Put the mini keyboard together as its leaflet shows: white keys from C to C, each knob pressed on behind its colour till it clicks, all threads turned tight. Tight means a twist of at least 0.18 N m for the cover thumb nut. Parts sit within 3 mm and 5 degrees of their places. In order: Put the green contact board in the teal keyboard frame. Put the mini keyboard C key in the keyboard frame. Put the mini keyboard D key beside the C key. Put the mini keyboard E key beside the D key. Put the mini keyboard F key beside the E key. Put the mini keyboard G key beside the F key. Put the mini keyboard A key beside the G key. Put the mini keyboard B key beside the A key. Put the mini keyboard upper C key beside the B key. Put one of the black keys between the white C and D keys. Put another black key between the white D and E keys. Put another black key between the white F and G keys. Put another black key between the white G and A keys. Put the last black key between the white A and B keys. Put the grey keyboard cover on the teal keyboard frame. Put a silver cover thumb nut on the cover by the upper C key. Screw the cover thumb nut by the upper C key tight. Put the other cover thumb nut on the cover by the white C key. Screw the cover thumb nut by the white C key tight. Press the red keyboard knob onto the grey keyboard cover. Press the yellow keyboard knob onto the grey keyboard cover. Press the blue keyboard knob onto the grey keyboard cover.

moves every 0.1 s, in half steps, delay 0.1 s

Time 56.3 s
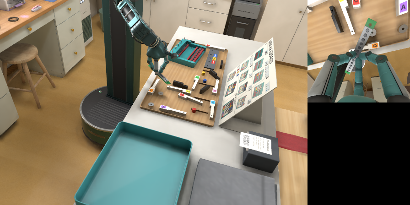C541 R516673509509599504409510459005t500484653i509505650m496502646e466595554

R500500500
B501500503
B503500509
Rm501500500 B506500515
B508500521
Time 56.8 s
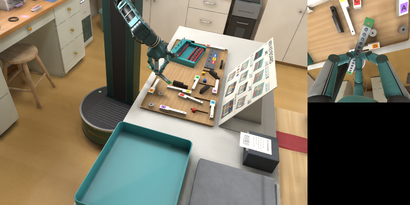C541 R518673509509599504410510458004t500484653i510506651m497502646e467595553

B510500527
R502500499 B513500533
Rt500512494i492495495 B515501539
B517501544
R500500500m500500501 B519501548
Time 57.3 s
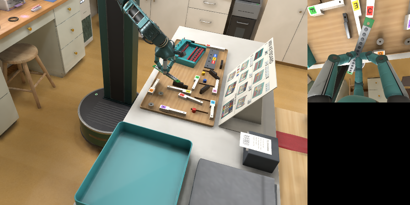C541 R527673512509599505415510448004t500484653i510506651m497502646e471595550

B520501553
R500500500m501500499 B522501558
R501500502 B524501562
B526502567
B527502571
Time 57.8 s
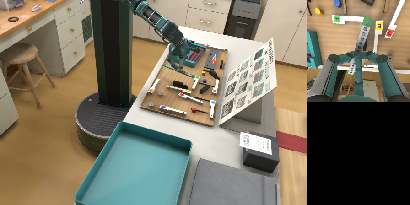C541 R546673521507599507429510430004t500484653i511506651m497502646e484595544

Rt500512494i490494494 B528502572
B529502574
B530502578
B531503580
B531503582
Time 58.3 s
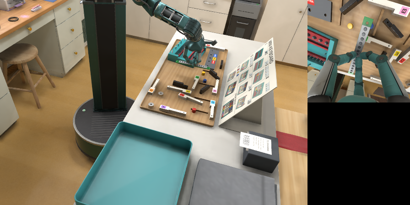C541 R565673538505599509453510412004t500484653i511506651m497502646e500595542

B532503582
B532503581
B532503582
B532503582
B532503582
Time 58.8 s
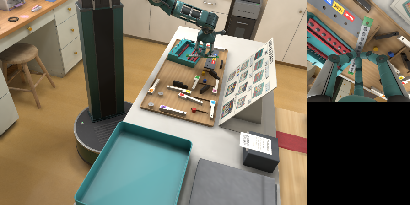C541 R580673562502599510483510402004t500484653i511506651m497502646e517595546

B531503581
B531503579
B530503576
B529503574
B528502571
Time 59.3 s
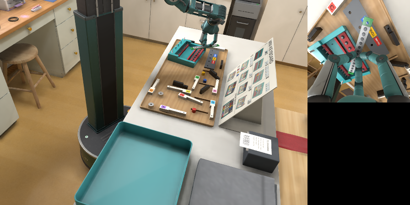C541 R587673589498599510514510402004t500484653i511506651m497502646e531595553

B526502568
B525502566
B524502563
B522502557
B520502553
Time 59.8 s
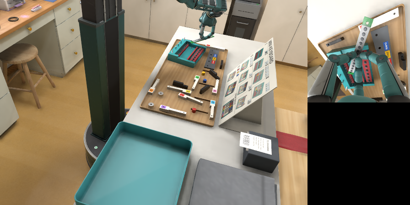C541 R586673609496599510537510408004t500484653i511506651m497502646e539595561

B518502548
B517502543
B515502537
B512501532
R502500499 B510501526
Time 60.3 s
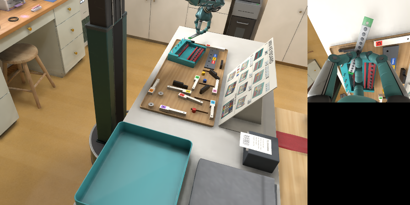C541 R582674626494599509554510416004t500484653i511506651m497502646e545595570

B508501522
B505501516
R500498497 B503501510
hold
hold
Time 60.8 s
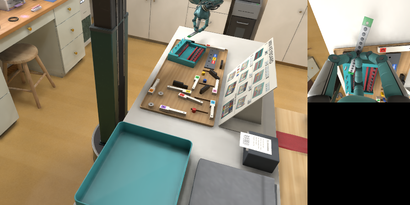C541 R581673630494599508558510420004t500484653i511506651m497502646e547595572

hold
R499500498 B500500500
R494500487500498500500
R490500472500496500500
R482500453501492502500
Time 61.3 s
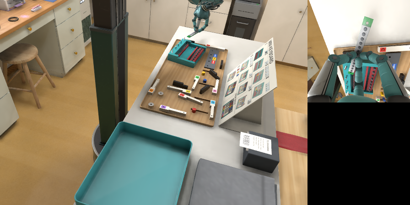C541 R580673628494599508559510420004t500484653i511506651m497502646e545597569

R475500438500490503500
R471500429500488503500
R471502426500486503500
R470506424500486503500
R470508424498486501500
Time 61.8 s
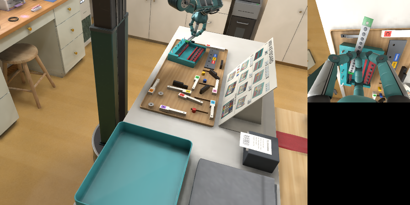C541 R574673612491599508567512426004t500484653i511506651m497502646e537605558

R471510423497486503500
R471514426498488504500
R475524438500490503500
R481532454498492501500
R491534476
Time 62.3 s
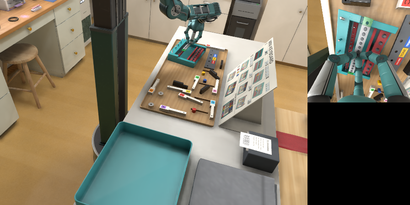C541 R566677592489599507575513435004t500484653i511506651m497502646e527610548

R498530494498498501500
R501516502
hold
hold
hold
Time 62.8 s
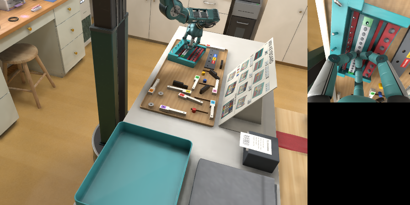C541 R565683589488599506576513436004t500484653i511506651m497502646e527610547

R500506500497500497500
R500514500495500494500
R498516501
R498514501
R503512500
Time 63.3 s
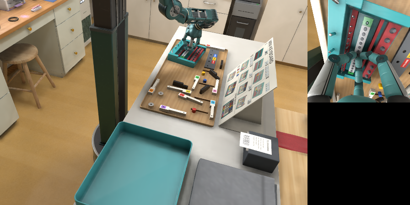C541 R565686589490599504576510436004t500484653i511506651m497502646e527610548

R502510499
hold
R500502500
hold
hold
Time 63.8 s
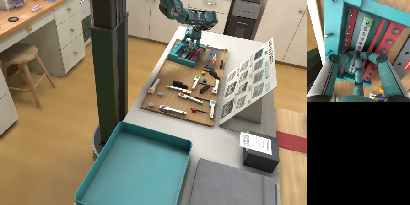C541 R565688589490599504576510436004t500484653i511506651m497502646e528610548

hold
Rt500509495i494496496m498501501
Rt500502498i500500499m492505505
Rt500497499i505503501m488507506
Rt500497500i506503502m489506505
Ri506503502
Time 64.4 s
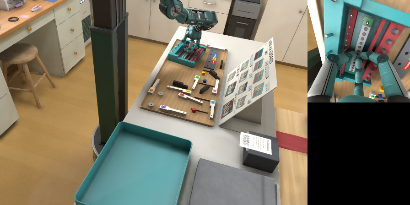C541 R565688589491599504576510436016t500483652i514508651m487508652e528610548

Ri503501501
R500498500
R500496500
R500492500
R499490498
